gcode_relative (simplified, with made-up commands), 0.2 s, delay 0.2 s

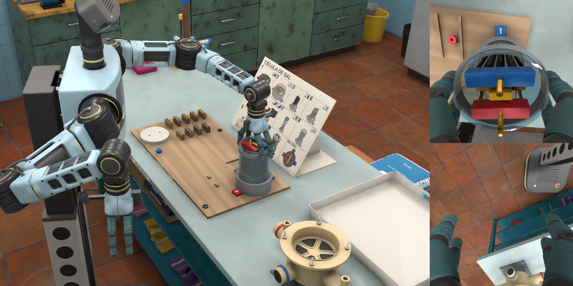R 129 -491 318, 0 0 -100, 0 100 0, 112, tips 19 -66 131, 19 66 131, -19 66 131, -19 -66 131. L 553 71 177, 0 0 -100, 50 -87 0, 110, tips 20 63 131, 19 -64 131, -19 -63 131, -19 62 132. Base. Camera 248 -1570 1248, 8 84 -53, 100 -10 0

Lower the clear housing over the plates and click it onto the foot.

T1 G91 G1 X0.5 Y0.1 Z0.0
T2 G91 G1 X0.4 Y-0.1 Z2.0 A-0.2 B0.1 C0.0 S95.2
